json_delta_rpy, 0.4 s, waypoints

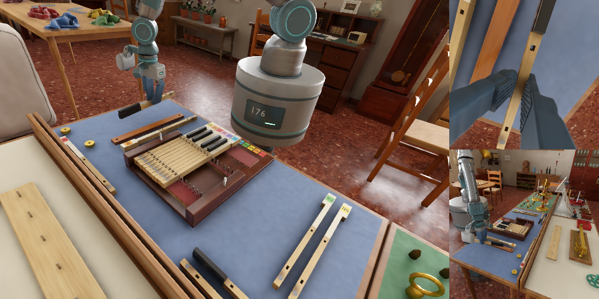R 271 -418 791, 0 -1 -100, -16 -99 1, 11. Base. Camera 920 119 1196, -76 -25 -60, -39 92 10

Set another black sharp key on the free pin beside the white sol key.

{"arm": {"position": {"x": 37.2, "y": 53.8, "z": 33.9}, "rotation": {"roll": -0.1, "pitch": 0.0, "yaw": 28.3}, "grip": 0.00}, "base": {"forward": 0.1, "left": 0.0, "turn_left": 0.0}}
